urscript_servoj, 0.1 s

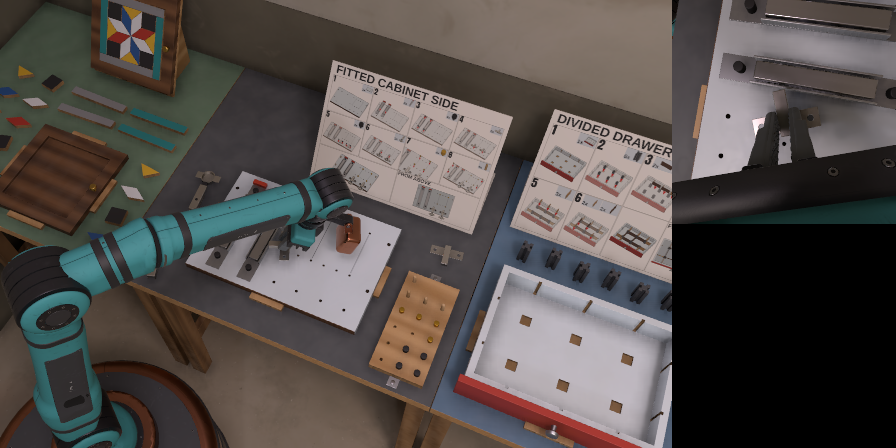R joints 48 8 100 14 96 30, 488 -392 63, -8 45 -89, 98 19 0, 13. Camera -249 -678 1425, 51 11 -85, 21 -98 -1
servoj([0.8351, 0.1333, 1.7375, 0.2432, 1.6767, 0.5224])
rq_move(226)

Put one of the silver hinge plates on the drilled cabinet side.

servoj([0.9205, 0.1006, 1.7783, 0.3533, 1.5840, 0.8007])
rq_move(254)
